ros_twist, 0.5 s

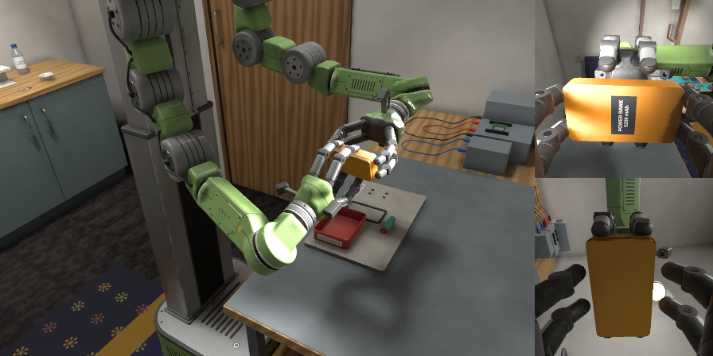R 507 -90 309, 15 96 24, -5 -24 97, 67, tips 18 -42 147, 18 42 147, -18 42 147, -18 -42 147. L 513 -70 314, -15 -96 -25, -99 15 0, 95, tips 18 55 147, 18 -56 147, -18 -56 147, -18 55 147. Base. Camera 809 -791 750, -50 69 -53, 83 55 -6

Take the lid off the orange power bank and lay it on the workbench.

right_twist: {linear: {x: 0.000, y: 0.000, z: 0.000}, angular: {x: 0.00, y: 0.00, z: 0.00}}
right_gripper: {position: 0.027}
right_thumb: {thumb_x: 0.000, thumb_y: 0.044, thumb_z: -0.010}
right_index: {index_x: 0.000, index_y: -0.057, index_z: -0.016}
right_middle: {middle_x: 0.000, middle_y: -0.057, middle_z: -0.016}
right_ring: {ring_x: 0.000, ring_y: 0.056, ring_z: -0.016}
left_twist: {linear: {x: 0.000, y: 0.000, z: 0.000}, angular: {x: 0.00, y: 0.00, z: 0.00}}
left_gripper: {position: 0.081}
left_thumb: {thumb_x: 0.000, thumb_y: 0.000, thumb_z: 0.000}
left_index: {index_x: 0.000, index_y: 0.000, index_z: 0.000}
left_middle: {middle_x: 0.000, middle_y: 0.000, middle_z: 0.000}
left_ring: {ring_x: 0.000, ring_y: 0.000, ring_z: 0.000}
cmd_vel: {linear: {x: 0.000, y: 0.000}, angular: {z: 0.000}}
